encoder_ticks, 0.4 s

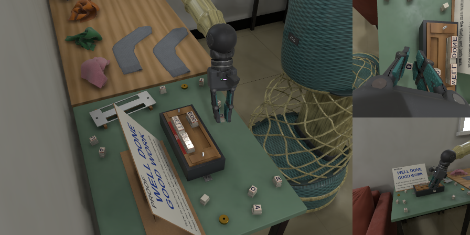R joints 107 17 77 113 93 54 22, 596 219 106, 11 40 -91, 96 -27 0, 19. Torso joints 486. Camera 973 863 822, -24 -67 -70, -94 35 -2
3269,2246,2926,3338,3109,2662,2304,19,486

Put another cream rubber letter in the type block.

3229,2256,2975,3213,3240,2712,1971,0,486
